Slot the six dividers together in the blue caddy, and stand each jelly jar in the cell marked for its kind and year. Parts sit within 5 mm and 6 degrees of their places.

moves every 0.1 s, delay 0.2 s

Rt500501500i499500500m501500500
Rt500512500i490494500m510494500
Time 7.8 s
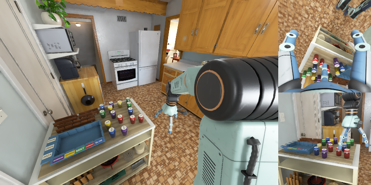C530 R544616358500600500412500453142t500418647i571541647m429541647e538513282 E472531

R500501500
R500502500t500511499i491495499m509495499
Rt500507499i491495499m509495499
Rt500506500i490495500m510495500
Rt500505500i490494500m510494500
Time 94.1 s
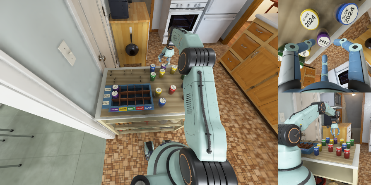C557 R553632419500599513476488596057t500463646i531518647m469519646e551557325 E496558

hold
hold
R499513501500499500500
R499525501t500505500i496497500m503497500
R499527501
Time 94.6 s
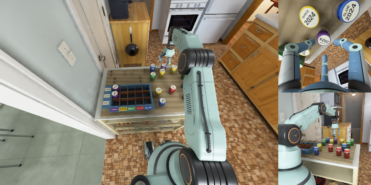C557 R553632419500599513476487596057t500463646i531518647m469519646e551558326 E496558

R499520500t500505500i496497500m504498500
R500512499t500505500i496498500m504498500
Rt500499500i496498500m504498500
Ri499500500
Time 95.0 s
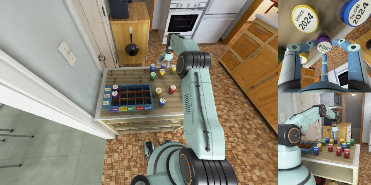C557 R553643419500599513475488596048t500468646i527516647m472516646e551561327 E496558

Rm501500500
Rt500510498i490494496m509495497
Rt500519494i479488490m519489491
Rt500524491i472484485m526485486
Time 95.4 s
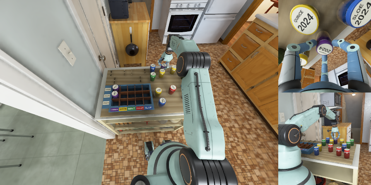C557 R553643420500599513475487596045t500469646i526515647m474515646e551561327 E496558

R500498500t500521491m526485486
R500486500
R499471500
R497458498
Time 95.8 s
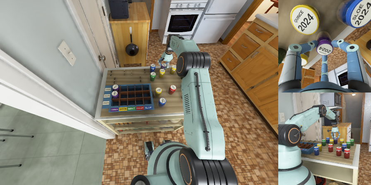C557 R553641419500599513475487596041t500471646i524515646m475514646e551560326 E496558

R493453494
R483458484500502500500
R472468474499504500500
R464481467499505500500
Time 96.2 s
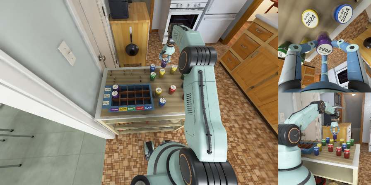C557 R549623416500599513476487596041t500471646i524515646m475514646e549549322 E496558

R460493464499505500500
R460499463499505500500
R461499463499505500500
R461499463499506501500
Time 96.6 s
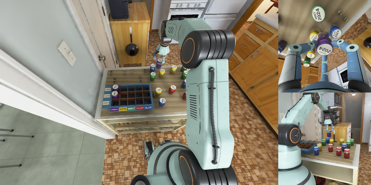C557 R533618401501599513484488598041t500471646i524515646m475514646e542532310 E496558

R460499463499506501500m526487487
R459499463499505500500
R460499464499505500500
R460499463499505501500
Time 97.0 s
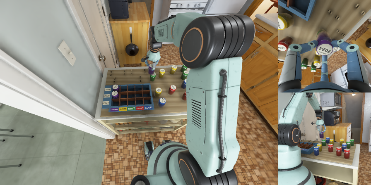C557 R516618385502599512492488599041t500472646i524515646m475515646e535523300 E496558

R460499463499505501500
R461499464499505500500
R460499463499506500500
R461499464499506500500
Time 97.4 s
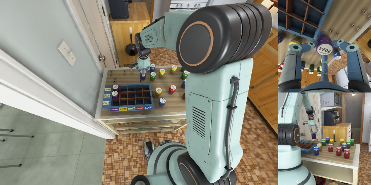C557 R498618368503599511500489599041t500472646i525515646m475515646e529517291 E496558

R459499462500505501500
R460500463500505501500
R461499464499505500500
R460499464499505500500
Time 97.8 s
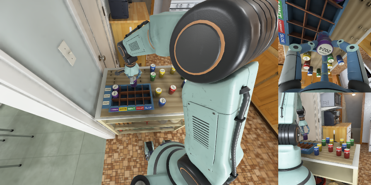C557 R481618352504599511508488599041t500472646i525515646m475515646e524514284 E496558

R460500463499505501500
R461500463499505501500
R462502465499504500500
R466510469
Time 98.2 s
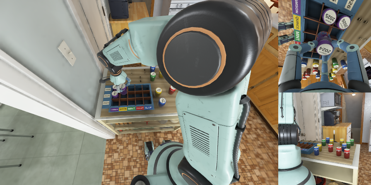C557 R466618338504599510515489598041t500472646i525515646m475515646e519513280 E496558

R472518474500501501500i473486486
R485519486
R496515496
R500509500
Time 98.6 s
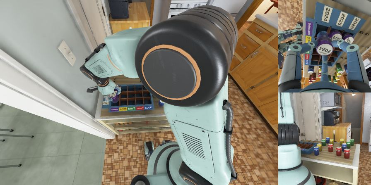C557 R453624325505599510518489598041t500472646i524515646m475515646e511516278 E496558

hold
hold
hold
hold
R499503499
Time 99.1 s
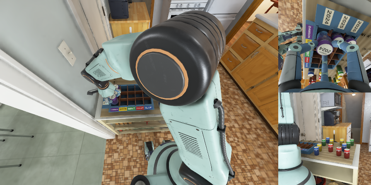C557 R452627325504599510518490598041t500472646i524515646m475515646e510517279 E496558

R498506499500500499500
R499510499
R500512499
R500516500
R500520500
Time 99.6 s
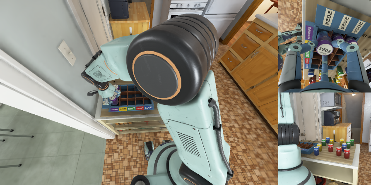C557 R452630325505599510518489598041t500472646i524515646m475515646e508518280 E496558

R500520500m527487487
R500516500
R501510500
R500505500
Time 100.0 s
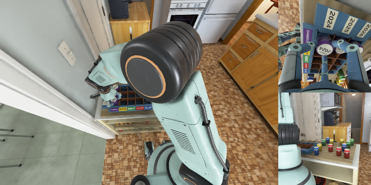C557 R452639325505599510518489598041t500472646i524515646m475515646e504522282 E496558

R500502500
hold
hold
Rt500511497i486492495m514493495
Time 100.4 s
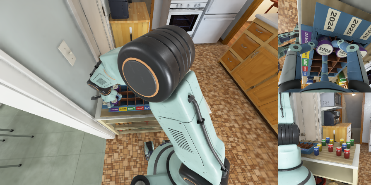C557 R452641325505599510518489598041t500472646i524515646m475515646e504523283 E496558

R500499500t500501500i499500500m501500500
R500498500t500498500i502501500m498501500
R501496500t500496500i503502500m497502500
R504487501t500494500i505502500m495503500
R509479503t500494500i505502500
R525480507499500500500m497501500
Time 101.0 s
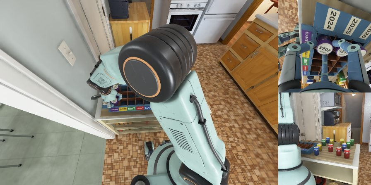C557 R453638325505599510518489598050t500467646i528517647m472517646e505521282 E496558

R542487512t500499500
R550494515498500501500
R552498516498501501500
R552500516498500501500
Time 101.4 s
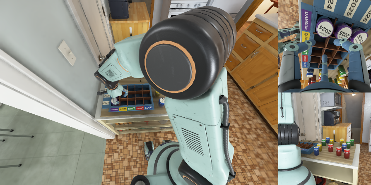C557 R465632329505600509518491598057t500464646i532519647m469518646e513516281 E496558

R552500516498500501500
R551500515498500500500
R552500515498500500500
R551501515498500500500
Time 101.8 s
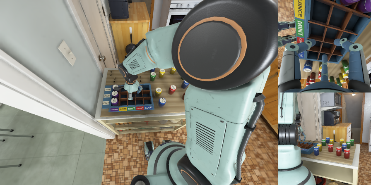C557 R491632336502600505519495598056t500464646i532519647m469518646e527511282 E496558

R551500516498500501500
R551500515
R552500515498500500500
R549501514
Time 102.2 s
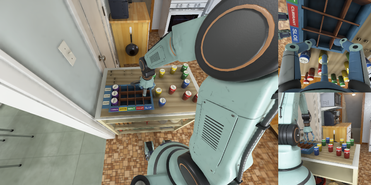C557 R513632343500600502519498598056t500464646i532519647m469518646e536510283 E496558

R545501514499500500500
R533500510
R521500506
R510500503
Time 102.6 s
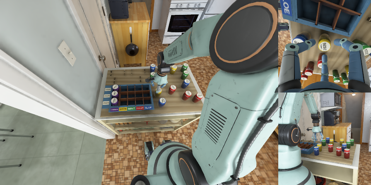C557 R532633349499600500518500598056t500464646i532519647m469518646e543511286 E496558

hold
R500500500
hold
hold
R498512500
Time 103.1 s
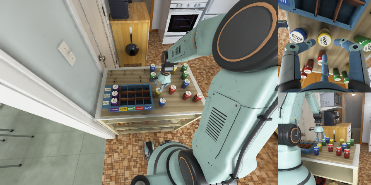C557 R535633350500600500519500598056t500464646i532519647m469518646e544511286 E496558

R497524499500501500500t500505500i496497500m504498500
R498525500
R499520500t500505500i496497500
R500512500t500505500i496498500m504498500
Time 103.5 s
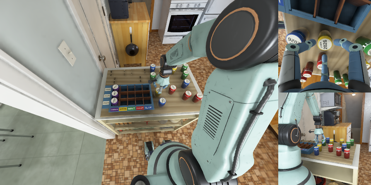C557 R534640349500600500519500598050t500468646i529517647m471517646e543514291 E496558

R500503500t500505500i496498500m503498500
Rt500499500i500501500m503498500
Rt500499500m501499500
Rt500509497i490493496m510494497
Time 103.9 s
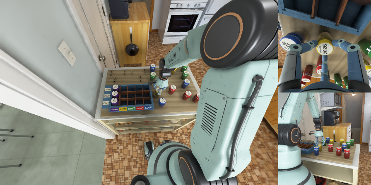C557 R534643350500600500519500598045t500470647i527516647m474515646e543516293 E496558

Rt500518494i479487491m519489491
R500498500t500523490i472483485m527485485
R500486500i473484486m526485486
R499471500
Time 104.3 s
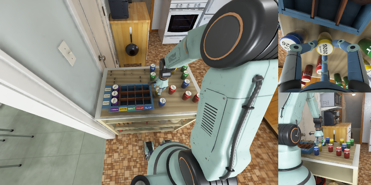C557 R534643349500600500519500598041t500472646i526515646m476514646e543516293 E496558

R496457500t500521491
R491451501
R476457503
R461469505
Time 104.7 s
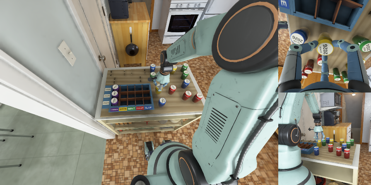C557 R532627350500600500519500598041t500473646i526516646m476514646e543510283 E496558

R450484505
R446494506
R445499506
R444500505
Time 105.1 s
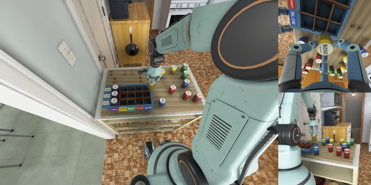C557 R515618351500600500519500598041t500473646i526516646m476514646e539509281 E496558

R444501505
R445501505
R446500506
R446502506
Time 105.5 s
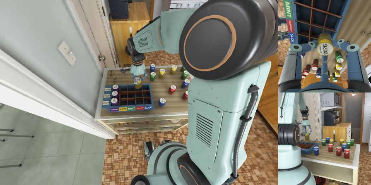C557 R488618354501600500519500598041t500473646i526516646m476514646e527515288 E496558

R452510505
R461518504
R478520502
R494516501
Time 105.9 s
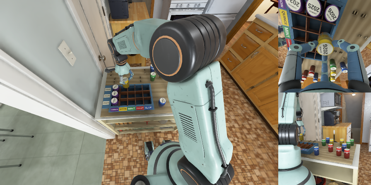C557 R467622356501600500519500598041t500473646i526516646m476514646e515524294 E496558

R500508500
hold
R501500499
hold
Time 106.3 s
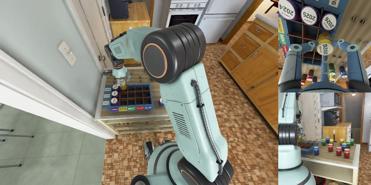C557 R465627356500600500519500598041t500473646i526516646m476514646e513526295 E496558

hold
hold
R500503499500499500500i473485486m525486487
R500507499500499501500
R500510499
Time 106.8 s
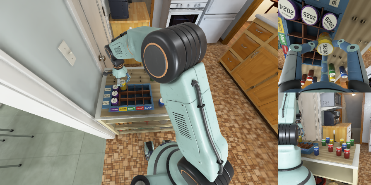C557 R465627356500600500519500598041t500473646i526516646m476514646e514526295 E496558

R501512500
R501517500
R500520500
R500519500
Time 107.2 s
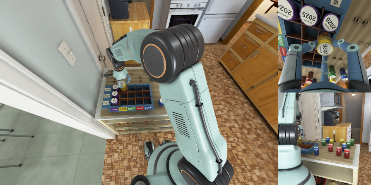C557 R465632356499600500519500598041t500473646i525516646m476514646e513528297 E496558

R500516500
R500510500
R500505500
hold
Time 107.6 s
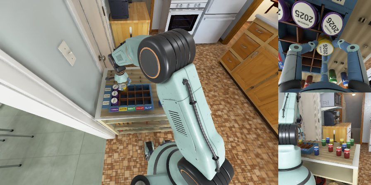C557 R465640355499600500519500598041t500473646i525516646m476514646e511531299 E496558

hold
R500501500
hold
Rt500516494i479488490m520490491
Rt500505499i492496498m507496498
R501500500t500499500i501500500m499500500
R501499500t500497500i502502500m497501500
R501497500t500495500i504502500m496502500
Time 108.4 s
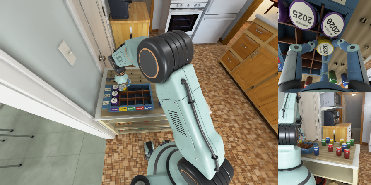C557 R465641356499600500519500598042t500472646i526516646m475514646e511531299 E496558

R503487502t500493500i505503500m494503500
R509478505i505502500
R525480513i502500500
R540487520
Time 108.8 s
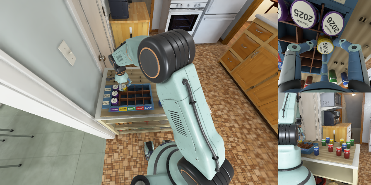C557 R466637356499600500519500598054t500466646i531519647m470517646e513528297 E496558

R548494525
R549499525501500499500
R549500525
R549500525
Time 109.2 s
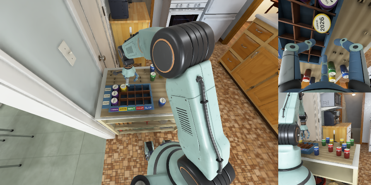C557 R483632365499600500519500598057t500464646i532519647m468518646e522526300 E496558

R550500525501500499500
R550500525502500499500
R549500525
R548501525
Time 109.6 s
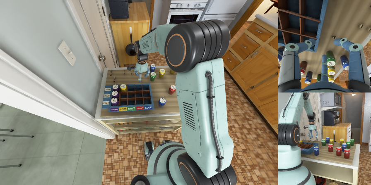C557 R502632375499600501518499598057t500464646i532519647m468518646e529527303 E496558

R549500525501500499500
R550500525502500499500
R549500525
R548500525
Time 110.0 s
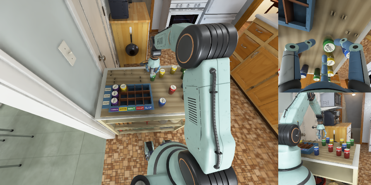C557 R527632387500600503518497598057t500464646i532519647m468518646e540532310 E496558

R549501526502500499500
R549501525
R550500525
R548500525
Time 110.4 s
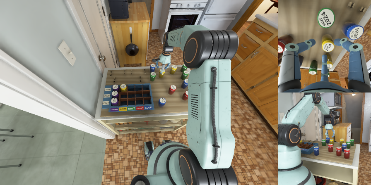C557 R548632399500600505518495598057t500464646i532519647m468518646e550539316 E496558

R548500524502501499500
R544501522
R533500517
R520501511
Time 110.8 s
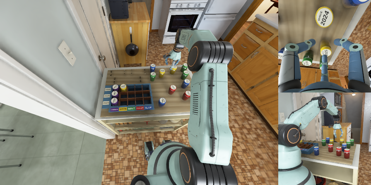C557 R569632409501600506519494598057t500464646i532519647m468518646e560552322 E496558

R509500505
hold
hold
hold
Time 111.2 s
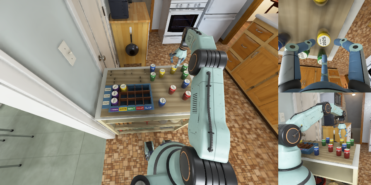C557 R577632414501600507519493598057t500464646i532519647m468518646e562558324 E496558

hold
hold
R499513500
R499525500500499500500t500505500i496497500m504498500
R499526500
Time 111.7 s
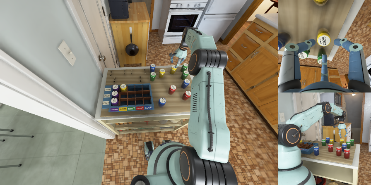C557 R577633414501600507519493598057t500464646i532519647m468518646e562558325 E496558

R500519500t500505500i496498500
R500511500t500505500i496498500m504498500
R500504500t500505500i496498500
Rt500499500i496498500m504498500
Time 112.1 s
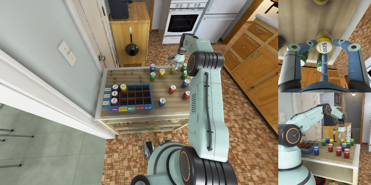C557 R576642413501600507518493598049t500468646i529516647m472516646e562561326 E496558

Ri501500500
Rt500505499i494496498m505497499
Rt500515495i484490493m515491494
R500498500t500522492i474485487m524486488
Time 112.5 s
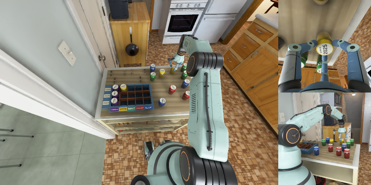C557 R576643413501600507518493598046t500468647i527516647m474515646e562561326 E496558

R500485500t500522490i472484485m526485485
R499470500i473484486m526486486
R496457498
R491451494t500521491
